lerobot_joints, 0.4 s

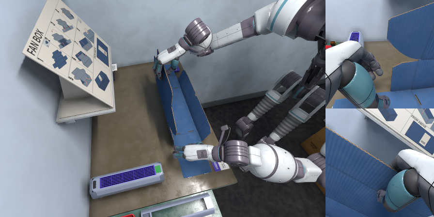R joints 46 45 -8 131 25 -102 44, 642 -358 274, 16 -6 -99, 93 -33 17, 0, tips 19 57 148, 31 73 153, 6 74 153. L joints 45 18 -30 105 38 -56 33, 717 -59 82, 2 -60 -80, -97 20 -17, 51, tips 21 -22 153, 30 -94 155, 6 -93 154. Torso joints 474. Base. Camera 967 204 846, -29 -54 -79, -86 51 -3
{"right_j1.pos": 46.1, "right_j2.pos": 45.0, "right_j3.pos": -7.6, "right_j4.pos": 131.0, "right_j5.pos": 24.6, "right_j6.pos": -101.9, "right_j7.pos": 44.3, "right_grip.pos": 0, "right_thumb_x.pos": 19.0, "right_thumb_y.pos": 56.8, "right_thumb_z.pos": 147.6, "right_index_x.pos": 30.6, "right_index_y.pos": 73.0, "right_index_z.pos": 153.3, "right_middle_x.pos": 6.1, "right_middle_y.pos": 74.1, "right_middle_z.pos": 153.3, "left_j1.pos": 45.0, "left_j2.pos": 18.1, "left_j3.pos": -29.8, "left_j4.pos": 104.8, "left_j5.pos": 37.9, "left_j6.pos": -56.4, "left_j7.pos": 32.6, "left_grip.pos": 43, "left_thumb_x.pos": 21.1, "left_thumb_y.pos": -22.5, "left_thumb_z.pos": 153.2, "left_index_x.pos": 29.9, "left_index_y.pos": -93.5, "left_index_z.pos": 154.7, "left_middle_x.pos": 5.7, "left_middle_y.pos": -93.5, "left_middle_z.pos": 154.2, "t1.pos": 474.0, "forward.pos": 0.0, "left.pos": 0.0, "turn_left.pos": 0.0}

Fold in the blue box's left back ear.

{"right_j1.pos": 46.0, "right_j2.pos": 44.6, "right_j3.pos": -8.0, "right_j4.pos": 130.5, "right_j5.pos": 24.8, "right_j6.pos": -101.6, "right_j7.pos": 44.2, "right_grip.pos": 0, "right_thumb_x.pos": 25.5, "right_thumb_y.pos": 74.6, "right_thumb_z.pos": 139.7, "right_index_x.pos": 29.2, "right_index_y.pos": 55.7, "right_index_z.pos": 146.2, "right_middle_x.pos": 6.5, "right_middle_y.pos": 64.8, "right_middle_z.pos": 149.4, "left_j1.pos": 43.3, "left_j2.pos": 14.7, "left_j3.pos": -32.0, "left_j4.pos": 106.0, "left_j5.pos": 30.7, "left_j6.pos": -56.8, "left_j7.pos": 35.1, "left_grip.pos": 43, "left_thumb_x.pos": 20.9, "left_thumb_y.pos": -22.3, "left_thumb_z.pos": 153.1, "left_index_x.pos": 29.9, "left_index_y.pos": -93.9, "left_index_z.pos": 154.7, "left_middle_x.pos": 5.7, "left_middle_y.pos": -93.4, "left_middle_z.pos": 154.2, "t1.pos": 473.5, "forward.pos": 0.0, "left.pos": -0.1, "turn_left.pos": 0.0}
